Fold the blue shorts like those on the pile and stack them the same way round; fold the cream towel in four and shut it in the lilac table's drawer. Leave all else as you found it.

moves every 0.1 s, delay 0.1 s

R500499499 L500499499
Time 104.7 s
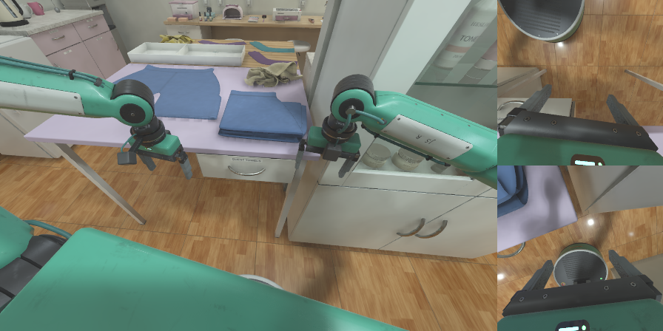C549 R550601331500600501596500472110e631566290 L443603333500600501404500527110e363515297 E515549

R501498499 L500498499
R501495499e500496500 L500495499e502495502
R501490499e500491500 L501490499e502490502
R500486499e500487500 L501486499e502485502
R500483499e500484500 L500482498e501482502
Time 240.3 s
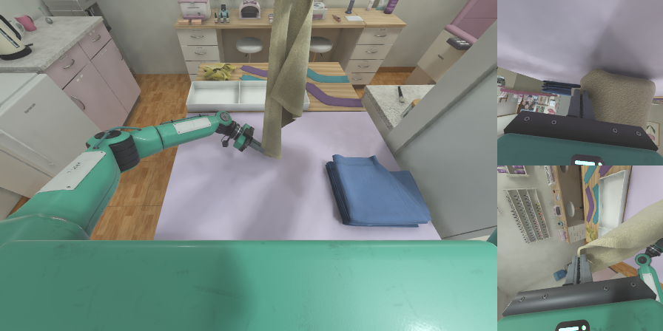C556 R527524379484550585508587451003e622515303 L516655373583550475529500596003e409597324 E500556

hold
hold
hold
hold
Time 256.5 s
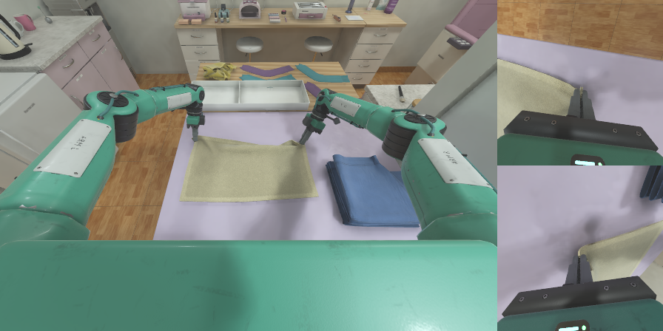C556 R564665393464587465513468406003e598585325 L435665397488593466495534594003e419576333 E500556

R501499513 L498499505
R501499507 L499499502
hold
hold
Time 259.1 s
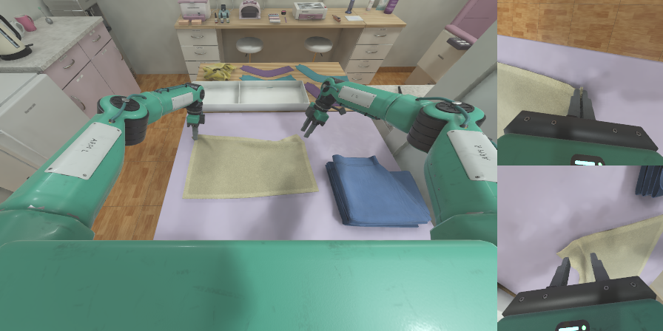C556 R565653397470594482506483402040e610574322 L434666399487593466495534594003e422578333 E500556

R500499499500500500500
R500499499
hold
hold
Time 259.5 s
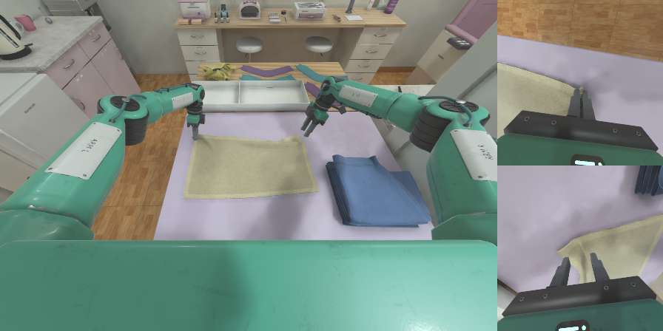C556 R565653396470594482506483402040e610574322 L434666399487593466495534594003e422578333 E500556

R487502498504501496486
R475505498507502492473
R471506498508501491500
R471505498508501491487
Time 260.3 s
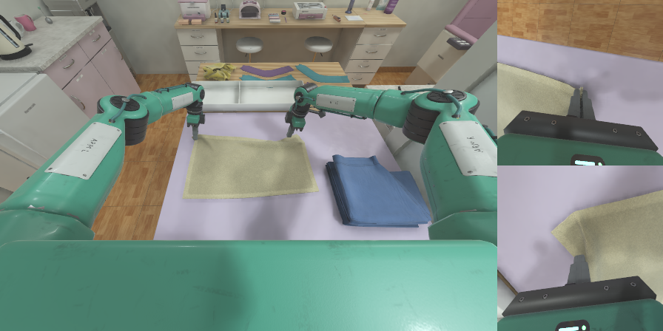C556 R545659396491600499500499400000e602570326 L434666399487593466495534594003e422578333 E500556

R478515498500500493500
R480515498500500494500
R487513498500500496500
R496510498
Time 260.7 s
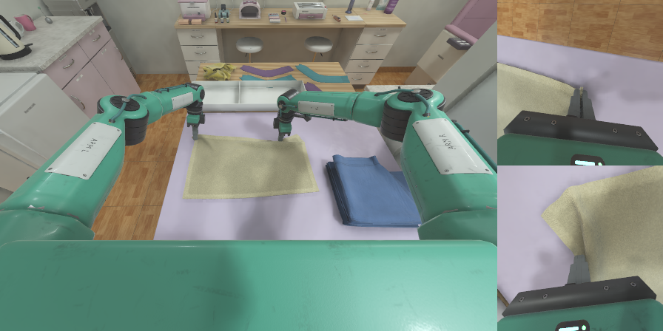C556 R537666396500600499500499400000e592573330 L434666399488593466495534594003e422578333 E500556

R500508498
R500507500
R501504505
R502502509
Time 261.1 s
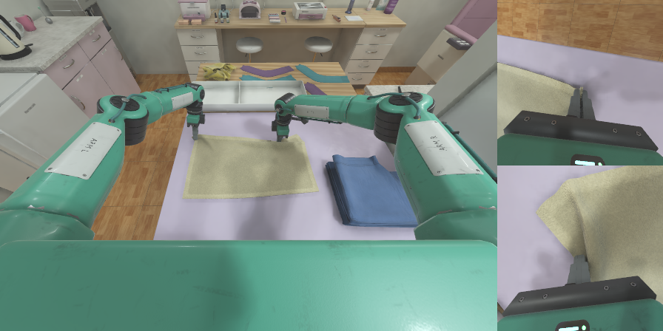C556 R537669397500600499500499400000e590575331 L434665399487593466495533594003e422578333 E500556

R504503512
R504503512
R505502512
R505503512
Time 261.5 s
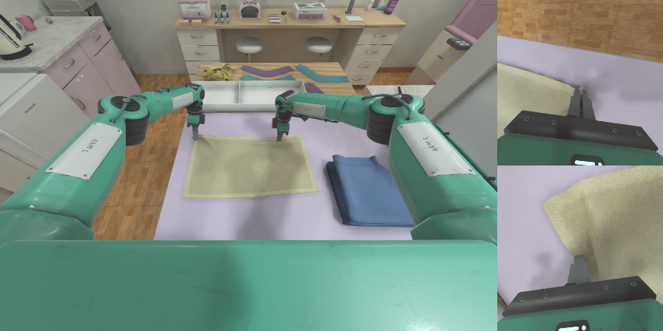C556 R538668402500600499500499400000e586577331 L434666399488593466495534594003e423579333 E500556

R505503513
R504500511
R504490508
R503480504
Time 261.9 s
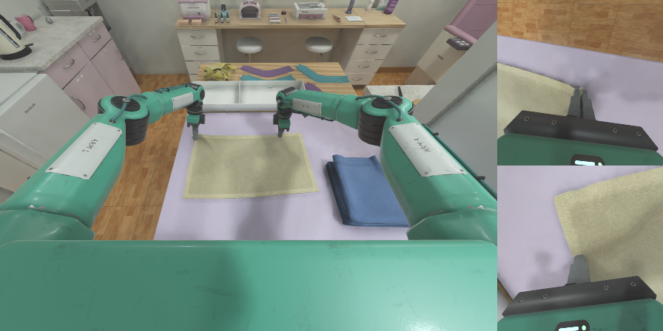C556 R540667407500600499500499400000e583577332 L434666399488593466495534594003e423579333 E500556

R502481500
R501491498
hold
hold
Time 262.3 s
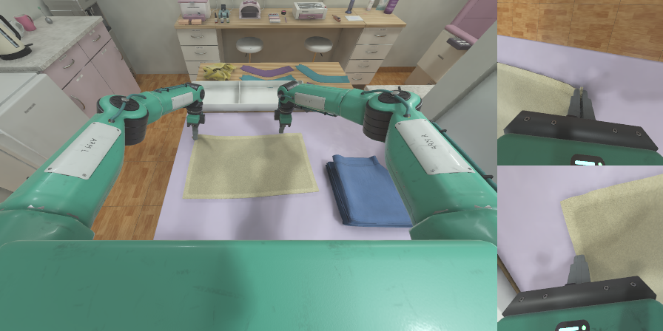C556 R540663407500600499500499400000e584575332 L434666399487593466495534594003e422578333 E500556

hold
hold
R501499499
hold
hold
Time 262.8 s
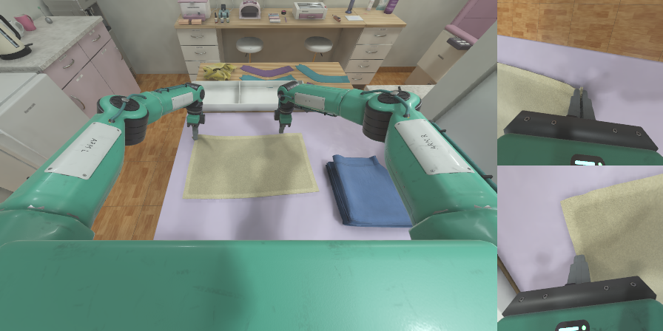C556 R540663408500600499500499400000e584575332 L434666399487593466495534594003e422578333 E500556

R500499499
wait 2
R499491483501495500510e513489499 L500499498500500500523
R497484467502489500516 L500499501501500501527
R497481461502487500500 L500497507508501501500
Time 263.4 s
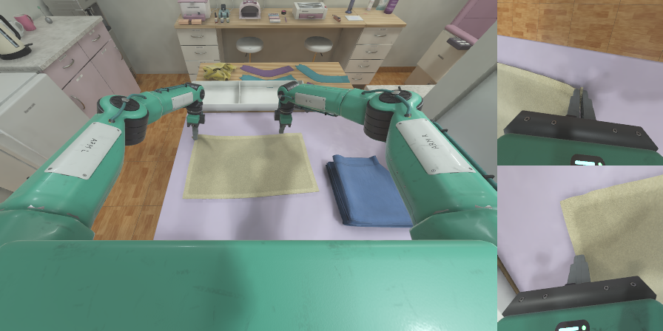C557 R540661403500600500505500400010e591569330 L434666399487593466495534594024e423579332 E500556

R496483462502488500507 L501494513515502500510e483483501
R494485463502488500500 L502485509516502498500e471472499
R494487465502488500507 L508475500515502497510e465464496
R495490468502488500500 L510470495514502497500
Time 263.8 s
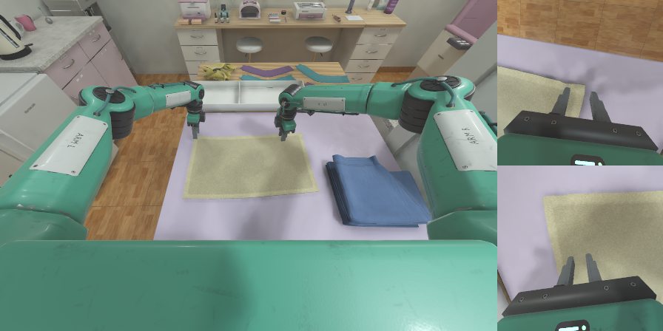C556 R538655387500600504523504403030e602562327 L435662404487598485498515599049e409566332 E500556

R496493471501487499503 L512471495513502496500
R496497473501487499500 L515482496509507498500
R495499475501487499500 L519493496504514500500
R494500477501487498500 L522499497501517502500
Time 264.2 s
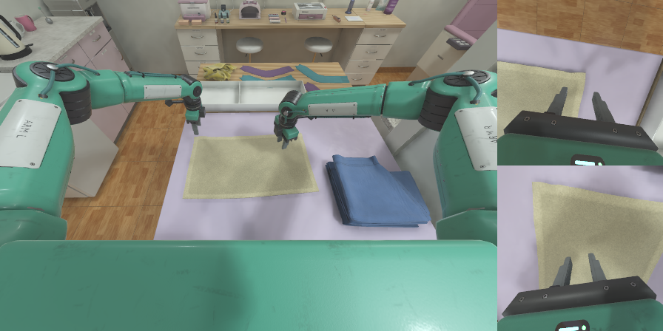C556 R536653376500600507541506409033e607559325 L441652402490599502506499600050e402557330 E500556

R493500478501487498505e498501501 L521499497501517502503e514499505
R492499478501486498500e499497501 L520499496502516502500e512498504
R492499478502486499500 L520499496502516502500e512498503
R491499479502487499500 L521499496502517502500
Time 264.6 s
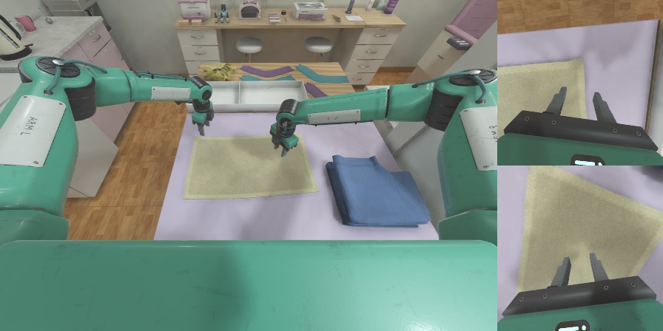C556 R532653366502600509559506420038e607558325 L450652401488599507531497595053e406555331 E500556

R490499480501487498505 L522498498502517501500
R489500481501487498500 L522499498502517501500
R488500482501487498500 L521500497502516502503
R488499482501486498500 L521499497502516502500
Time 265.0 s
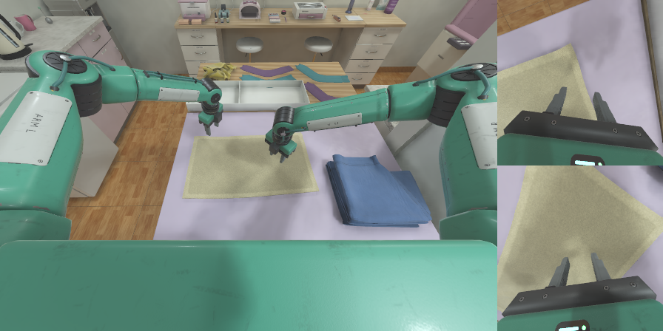C556 R528652358502599512574506433043e606556326 L459652401488598513554495584053e410554333 E500556

R488499482502486498504 L522499497502516502500e515500504
R488500484502487499500 L521499498502516502500e516499504
R486500484501487499503 L522499498502517502500
R486501484501487498500 L521500497502517502500
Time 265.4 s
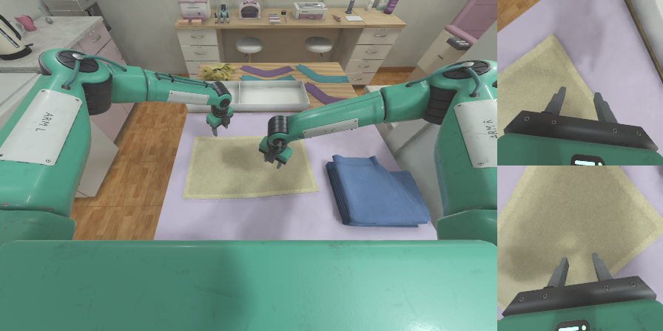C556 R523653352502599515586506450050e602556328 L469652400489598519573495568056e416554334 E500556

R486500484502487498500 L521500497502517501500
R486500485502487498500 L521499498501516502500
R486500485501486498505 L522499498501516502503
R486500485501486499500 L523499498502517502500
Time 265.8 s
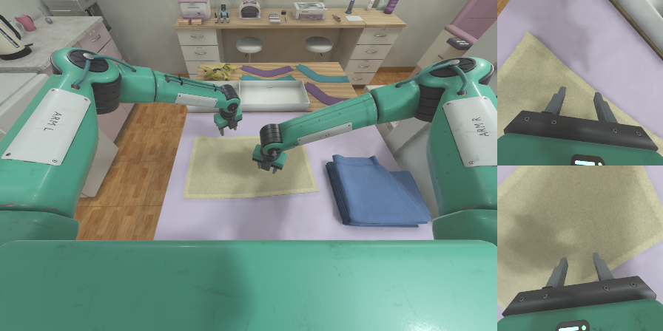C556 R517654345502598517595504468055e597556330 L478653399491597523588497548056e421555335 E500556

R486500485501487499500 L522500497502517501500e514500502
R485501486502487498500 L522500497502516501500e515500502
R485501485502487498504e482498505 L522499498502516502500e514503502
R486501485501487498500e482497505 L522500497502516502500
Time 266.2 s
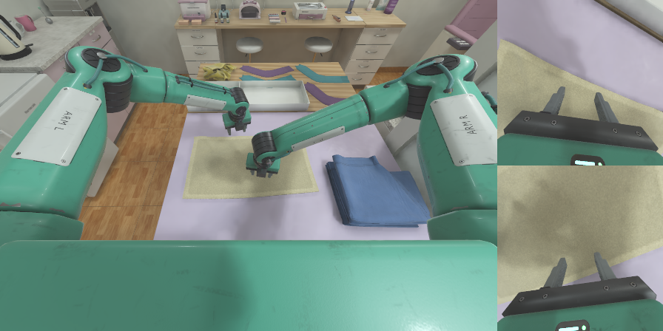C556 R510654339501598520599502488059e590555332 L488653399495596528597498524059e426554336 E500556

R486502486501487499500 L522502497502516502500
R485511485501491499500 L522513497502511501500
R486518487501496500500 L521522498501506500500
R491514492500498500500 L513517499
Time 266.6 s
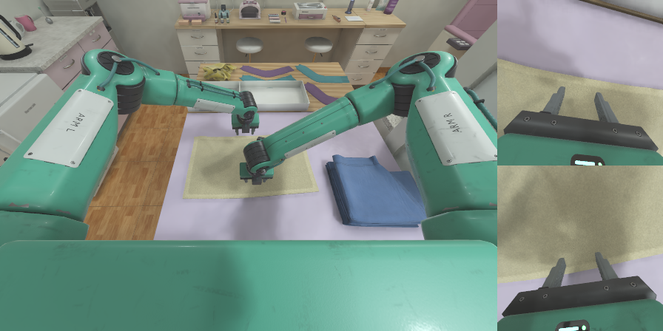C556 R504658333499598521600500503059e582558334 L498657398498595531600500505059e433559336 E500556

R497505497
hold
R500499498 L499498498
hold
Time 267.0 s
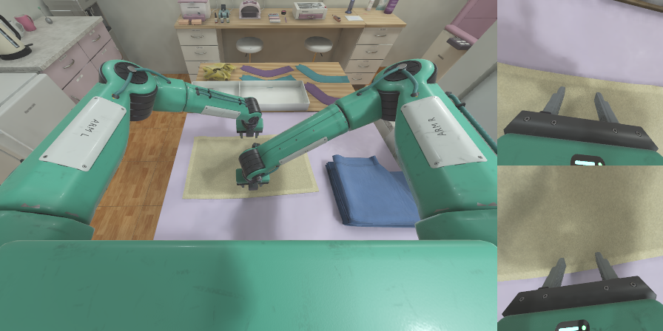C556 R503660332499598521600500505059e581559334 L500660398499595531600500504059e434561336 E500556

hold
R500500500 L500500500
hold
L500499500
